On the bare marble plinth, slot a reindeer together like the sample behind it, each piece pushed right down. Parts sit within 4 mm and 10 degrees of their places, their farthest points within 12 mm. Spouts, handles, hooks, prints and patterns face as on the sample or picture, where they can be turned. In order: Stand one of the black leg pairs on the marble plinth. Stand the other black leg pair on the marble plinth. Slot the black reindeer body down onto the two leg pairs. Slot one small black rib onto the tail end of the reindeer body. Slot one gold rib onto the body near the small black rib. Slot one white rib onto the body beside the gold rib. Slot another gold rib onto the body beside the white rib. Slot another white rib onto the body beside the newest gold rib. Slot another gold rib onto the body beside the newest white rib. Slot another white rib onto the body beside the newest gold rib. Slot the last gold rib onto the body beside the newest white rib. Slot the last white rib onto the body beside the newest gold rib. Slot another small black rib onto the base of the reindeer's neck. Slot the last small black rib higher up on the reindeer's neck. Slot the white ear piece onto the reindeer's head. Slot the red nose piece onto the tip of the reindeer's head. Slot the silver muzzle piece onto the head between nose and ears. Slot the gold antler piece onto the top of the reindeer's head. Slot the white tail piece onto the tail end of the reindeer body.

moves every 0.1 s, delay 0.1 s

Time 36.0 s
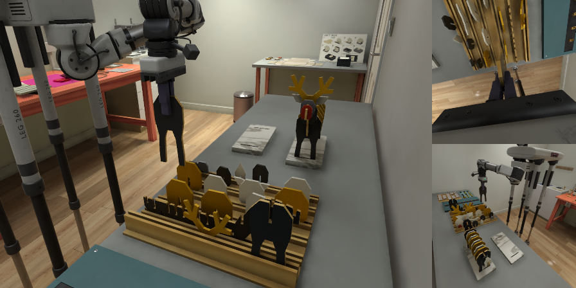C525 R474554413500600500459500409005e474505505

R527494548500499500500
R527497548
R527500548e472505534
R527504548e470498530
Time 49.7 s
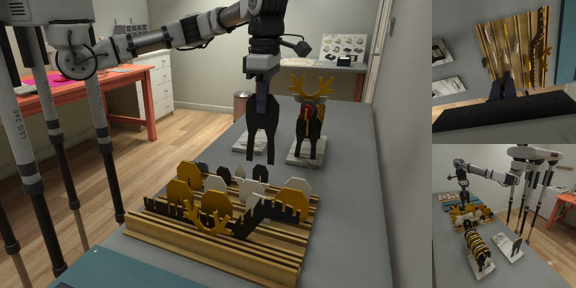C525 R526557412500600500460499408005e483515492

R503511554
R503511554501499500500
R503510553
R503510553
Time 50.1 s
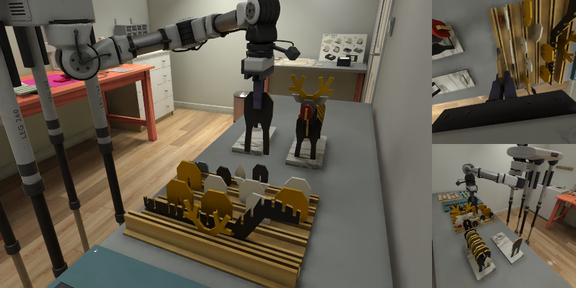C525 R527561436500600500460500408005e474518510

R502511554
R503511554500499500500
R503510553e477510528
R503510553e478512525
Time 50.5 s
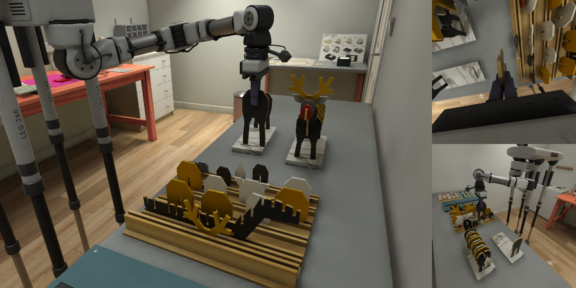C525 R528566459500600500461500408005e464522524

R503511553e476509524
R503511554e476506522
R502511553500499500500e478507519
R502513550
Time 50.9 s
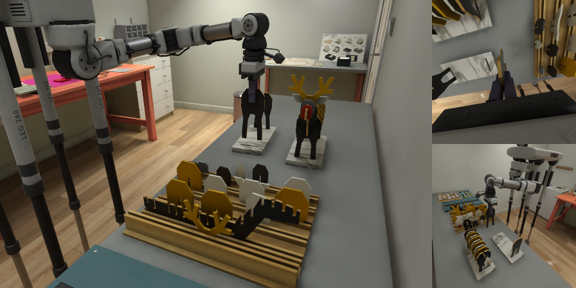C525 R529571483500600500461500408005e454525533

R502518541
R502520531
R501519518
R501517508501499500500
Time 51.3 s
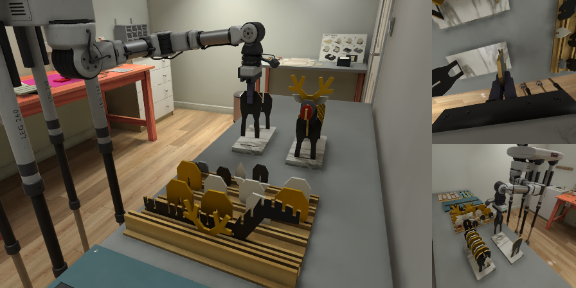C525 R530579499500600500462499408005e449530537

R501513502
R500509501
R500506500
R500504500
